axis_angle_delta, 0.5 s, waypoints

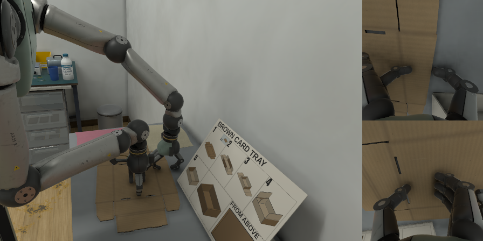R 396 -83 20, 0 1 -100, 19 98 1, 50, tips 0 -35 145, 23 33 146, 0 33 146, -23 33 146. L 535 -8 5, -7 1 -100, 98 -17 -7, 39, tips 0 29 129, 23 -103 129, 0 -28 130, -23 -103 129. Base. Camera 202 -793 670, 39 80 -45, 91 -41 8

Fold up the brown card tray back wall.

right position: -0.1 -0.1 -1.6; rotation: -0.20 -0.51 -0.83 0.3; gripper: 5.0; thumb: 0.0 0.1 0.1; index: 0.0 0.6 0.2; middle: 0.0 -0.2 0.1; ring: 0.0 0.0 0.0
left position: 0.1 0.0 0.0; rotation: 0.05 -0.93 0.38 0.1; gripper: 3.9; thumb: 0.0 0.0 0.0; index: 0.0 0.0 0.0; middle: 0.0 0.0 0.0; ring: 0.0 0.0 0.0
base: 0.0 0.0 0.0
